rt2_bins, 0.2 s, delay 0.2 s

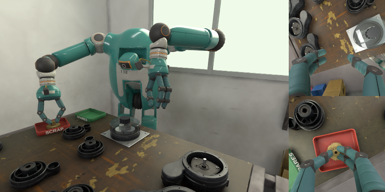R 529 -255 34, 27 19 -94, 59 -81 0, 7, tips 0 -17 145, 12 8 146, -12 7 146. L 579 182 152, 30 -1 -95, -80 -55 -25, 54, tips 0 36 145, 12 -35 147, -12 -35 146. Base. Camera 1113 226 325, -95 -15 -27, -15 99 1

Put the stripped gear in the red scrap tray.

0 128 128 128 128 128 128 255 128 128 128 128 128 128 128 128 128 129 133 129 128 127 128 145 128 128 128 128 128 128 128 128 128 128 128 128
